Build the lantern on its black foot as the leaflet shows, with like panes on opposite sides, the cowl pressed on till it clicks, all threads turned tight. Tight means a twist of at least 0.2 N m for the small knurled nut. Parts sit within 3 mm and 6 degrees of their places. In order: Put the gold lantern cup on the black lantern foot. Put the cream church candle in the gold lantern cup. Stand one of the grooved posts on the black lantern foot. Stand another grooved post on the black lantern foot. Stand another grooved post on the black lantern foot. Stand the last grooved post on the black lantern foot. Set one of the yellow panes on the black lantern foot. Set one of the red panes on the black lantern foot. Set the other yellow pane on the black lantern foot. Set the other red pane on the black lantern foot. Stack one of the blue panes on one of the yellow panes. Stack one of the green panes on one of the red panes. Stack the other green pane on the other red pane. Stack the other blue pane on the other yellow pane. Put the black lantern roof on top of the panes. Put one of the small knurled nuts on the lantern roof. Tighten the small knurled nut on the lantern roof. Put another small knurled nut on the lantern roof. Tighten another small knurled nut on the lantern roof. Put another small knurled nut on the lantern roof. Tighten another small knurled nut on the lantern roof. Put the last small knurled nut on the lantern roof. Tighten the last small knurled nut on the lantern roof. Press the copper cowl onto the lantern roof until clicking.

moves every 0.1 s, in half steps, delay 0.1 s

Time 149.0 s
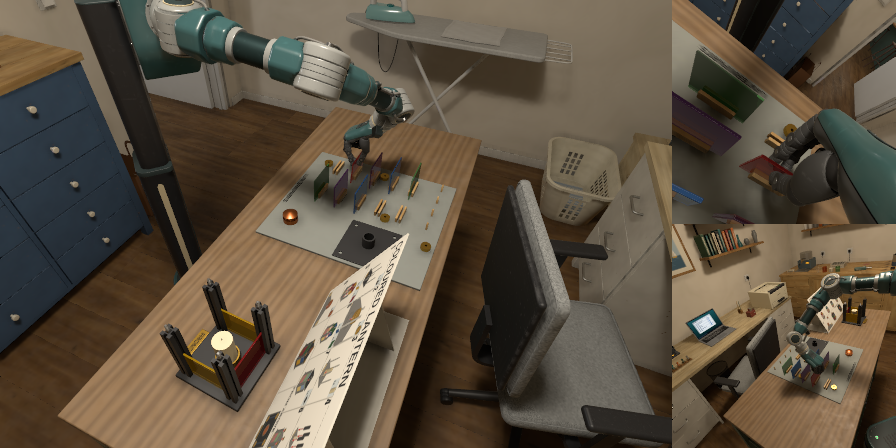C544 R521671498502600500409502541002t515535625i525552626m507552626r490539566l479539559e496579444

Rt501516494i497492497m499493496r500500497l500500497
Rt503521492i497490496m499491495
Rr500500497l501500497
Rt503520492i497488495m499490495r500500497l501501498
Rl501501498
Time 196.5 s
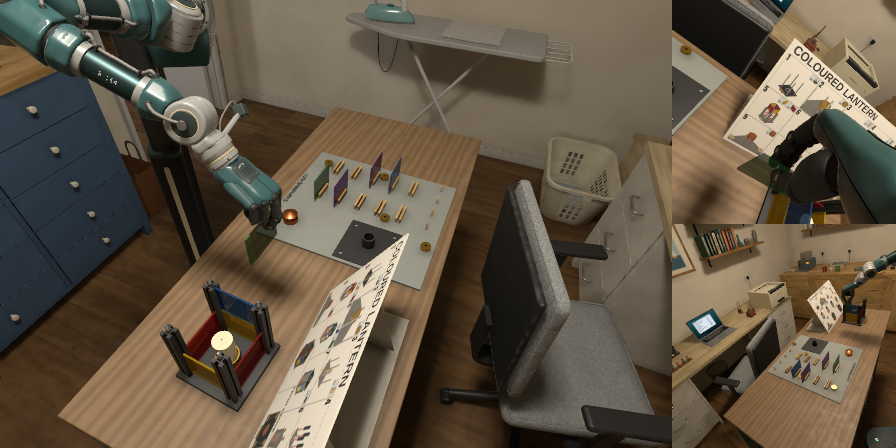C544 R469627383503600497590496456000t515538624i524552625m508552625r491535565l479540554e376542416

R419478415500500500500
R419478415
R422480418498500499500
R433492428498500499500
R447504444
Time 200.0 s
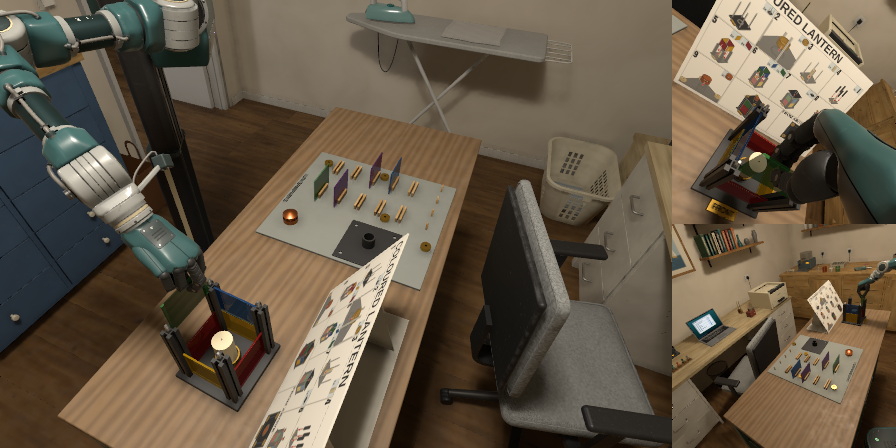C544 R441635354501600496588497453000t515538624i524552625m508552625r491535565l479540554e362560420

R501520503
R501534503
R503546504
R503554504
R503556504
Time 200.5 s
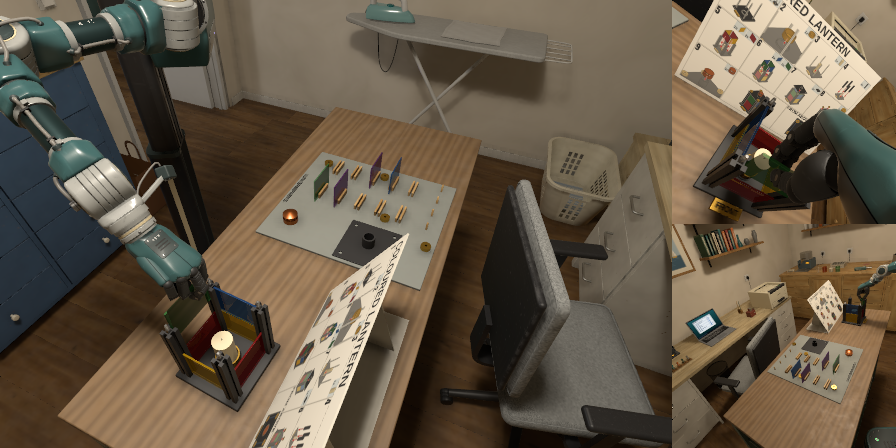C544 R441642354501600496588497453000t515538624i524552625m508552625r491535565l479540554e363564419

R501542503
R503526504
hold
R501502503
hold
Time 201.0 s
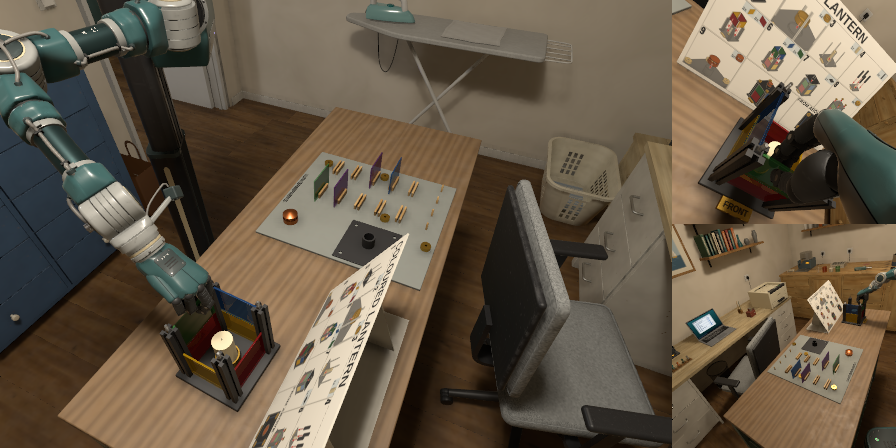C544 R441651354501600496588497453000t515538624i524552625m508552625r491535565l479540554e365568417

hold
Rt501515494i498493497m498492496r500499501
R501498503t500505499i499497499m499497499
Rt500499500i500501500m500501500r500500499
R501496503t500499500i500501500m501501500r500501499
R501486503t500499500i500502500m501502500
R503472504t500498500i500502500m500502500
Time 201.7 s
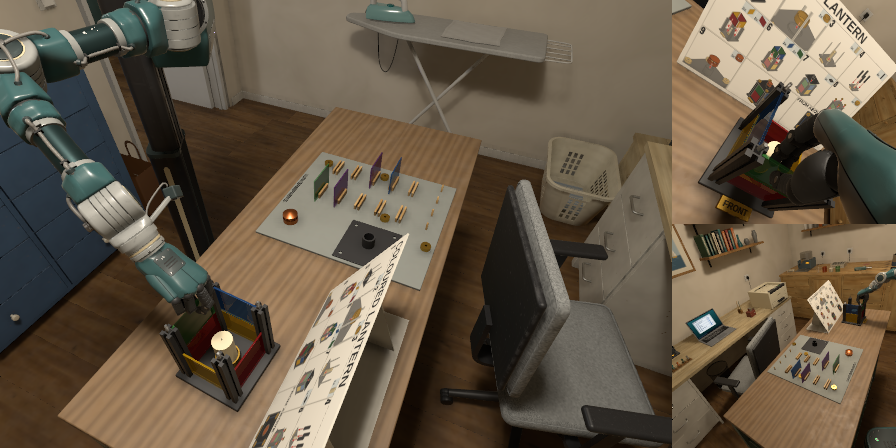C544 R441651354501600496588497453003t515536624i524553626m508554626r491534564l479540554e365568417

R502450505t500495500i500507500m500507500r500501501l500500501
R504434511500496500500t500489500i500512500m499512500r500502502l500499502
R509424522500486500500t500492500r500503502l499500503
R516428536499474502500t500496500m499506500
R524454556501458503500m499502500l500500502
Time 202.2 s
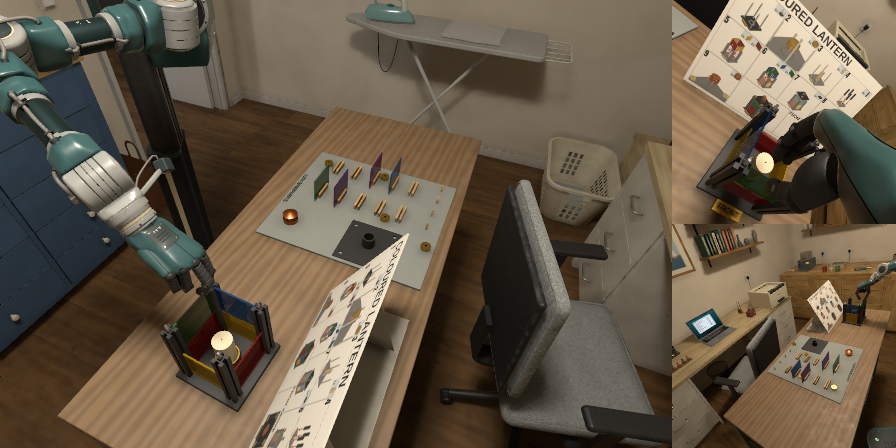C544 R442636356501600496591497459023t515527624i524565625m507565626r491537566l479540557e362563420

R532486573501446503500r499503500l501499502
R535508579502442501500
R536514582501440503500r500502500
R536518582501438503500l500500501
R536518582499438502500
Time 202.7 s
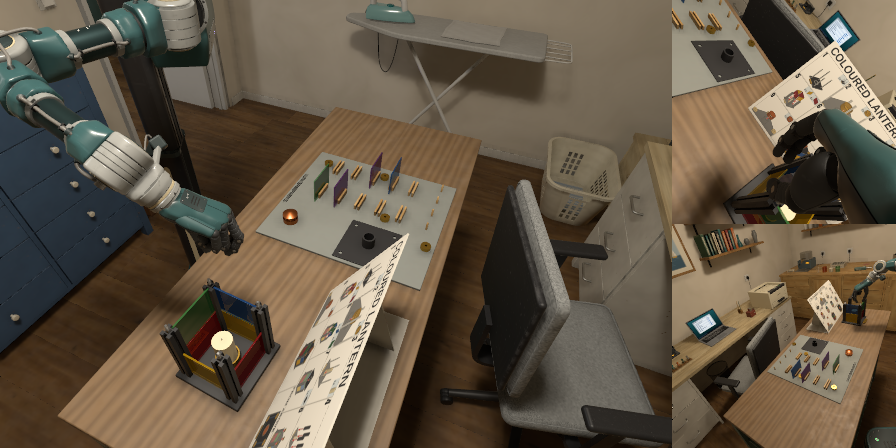C544 R451634376501600496600500508024t515527624i524566625m507566626r490540567l479539559e361569420

R535518584502440501500
R535518584502440501500
R536518582501440503500
R534518581501440503500
R534518581501440503500
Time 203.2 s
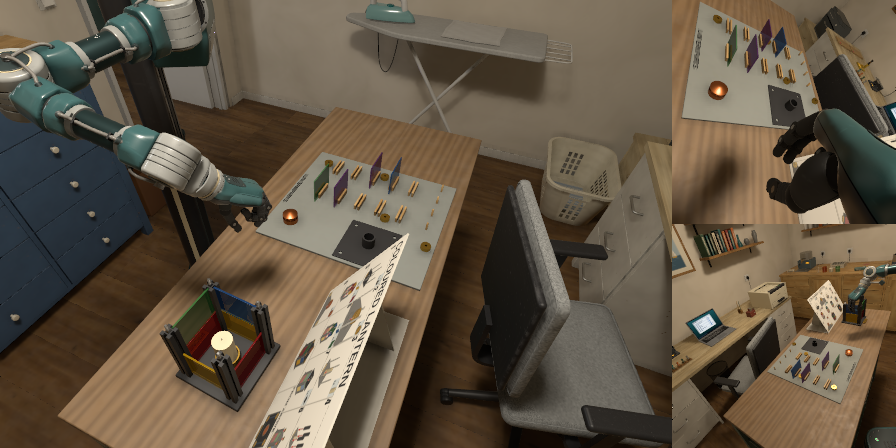C544 R460639397501600497580501560024t515527624i524566625m506566626r491540567l479539560e368575415

R534518581499440502500
R536518582500440500500
R534518581502440501500
R534518581501440503500
R534516581501440503500
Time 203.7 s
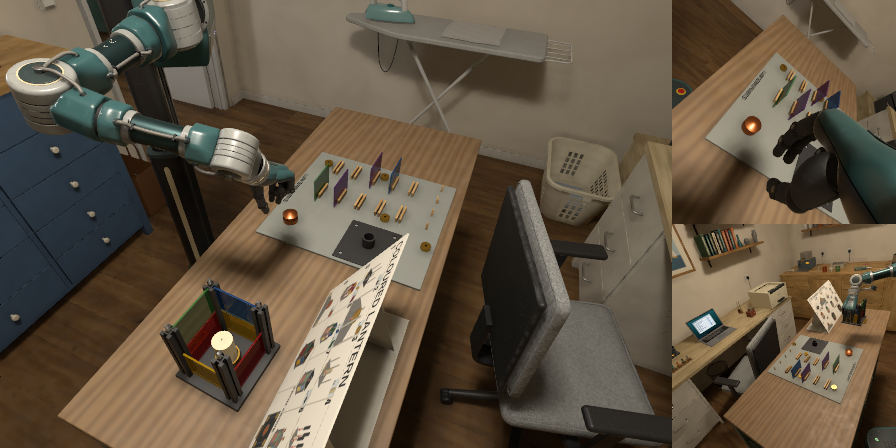C544 R469644418501600498535501594024t515527624i524566625m506566626r491540567l479539560e384576407

R534516583502440501500
R534518583500440500500
R534518583500440500500
R532518582502440501500
R533516580502440501500
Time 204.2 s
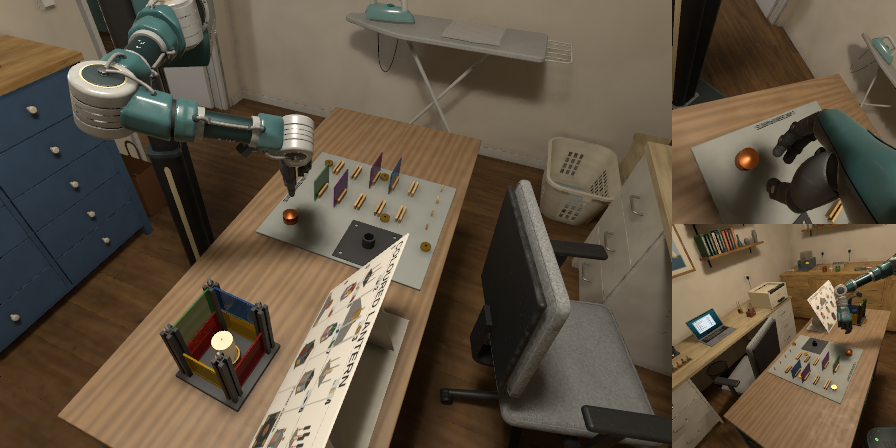C544 R479649440501600499479502598024t515527624i524566625m506566626r491540567l479539560e410574402

R533518580500440500500
R532518582500440500500
R532516582500440500500
R533516580500440500500e624496546
R531518579500442500500e618494554
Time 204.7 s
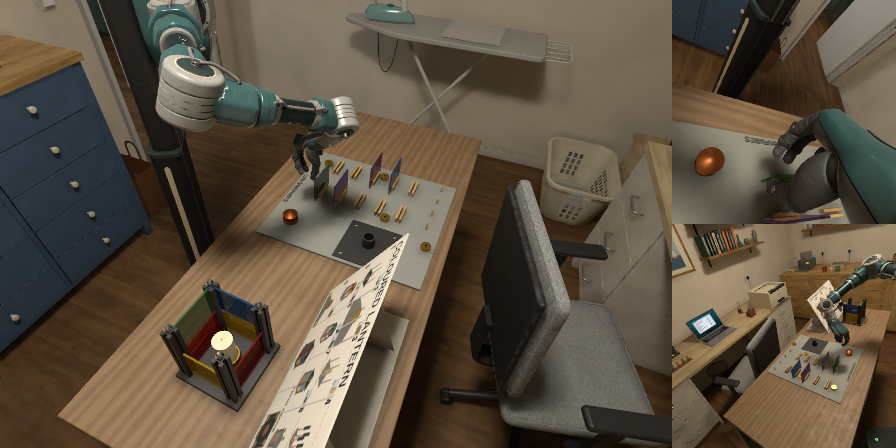C544 R489654461501600499430501572024t515527624i524566625m506566626r491540567l479539560e443572407

R526522570501448498500
R520526556503458499500
R510528534502476501500
R503526512500490500500
R497516501
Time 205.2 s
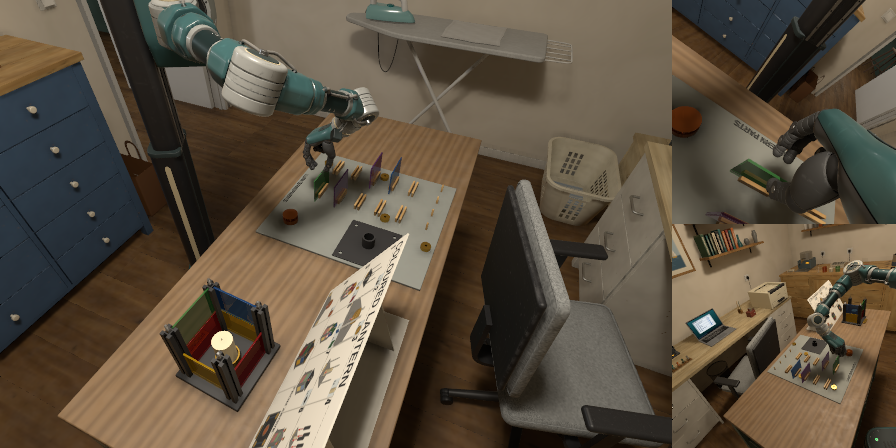C544 R495661475500600500409500541024t515527624i524566625m506566626r491540567l479539560e467573420

hold
hold
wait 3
R495498502
hold
hold
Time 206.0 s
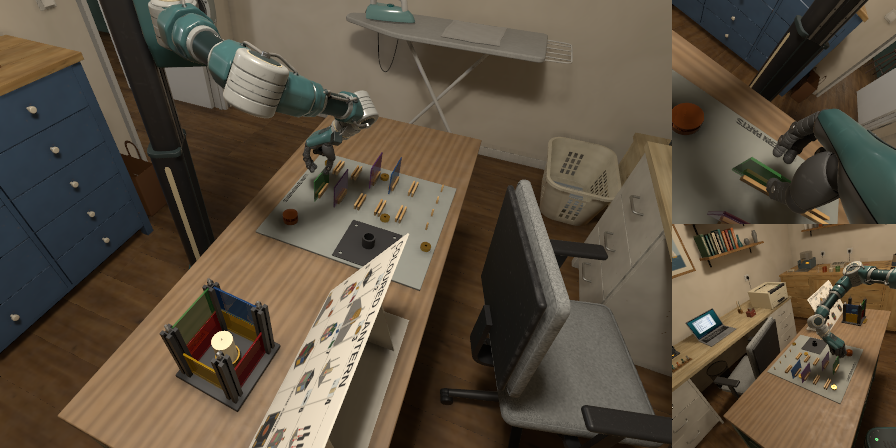C544 R495662475501600500409501541024t515527624i524566625m506566626r491540567l479539560e467574421

hold
R497508501t500505500i500495500m500494500
R497518501
R496528503t500505500i500494500m500494500
R496532503t500505500i500494500m500494500
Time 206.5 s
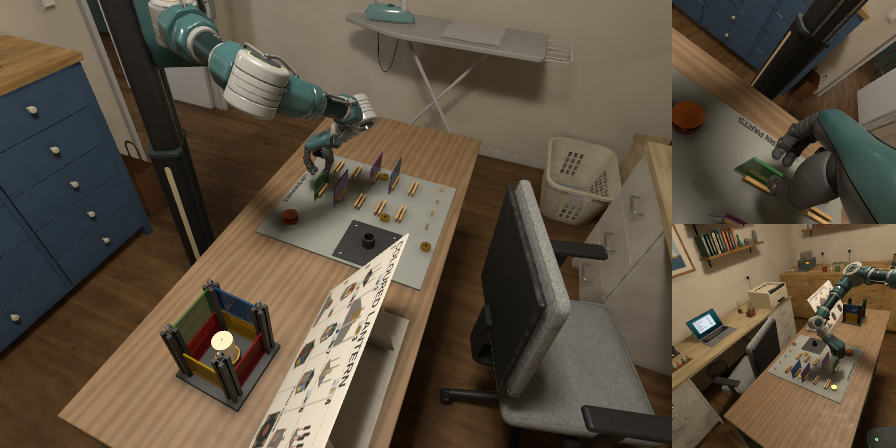C544 R494665475501600500409501541015t515531624i524562626m507561626r491540567l479539560e468575421

R496530503t500505500i500494500m500494500
R497522501i500494500m500494500
R497512501t500505500i500494500m500494500
Rt500505500i500494500m500495500e502496501
Rt500501499i499498499m500498499
